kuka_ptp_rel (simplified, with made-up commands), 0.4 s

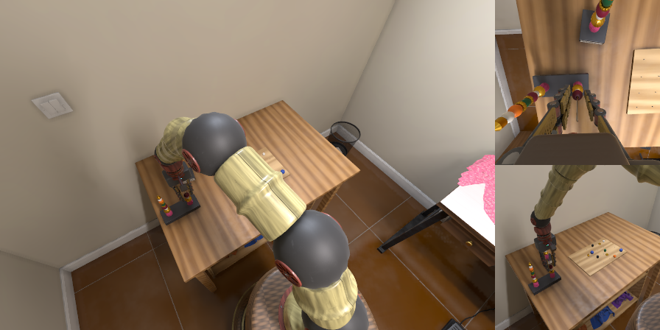R joints -34 30 33 77 0 40 12, 557 358 114, 0 0 -100, 38 -93 0, 30. Torso joints 256. Base. Camera 50 183 977, 57 -11 -81, -18 -98 0

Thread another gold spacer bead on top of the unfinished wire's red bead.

PTP_REL {A1 0.17, A2 0.79, A3 -0.69, A4 -1.18, A5 0.00, A6 1.10, A7 -0.16}
GRIP(33.6)
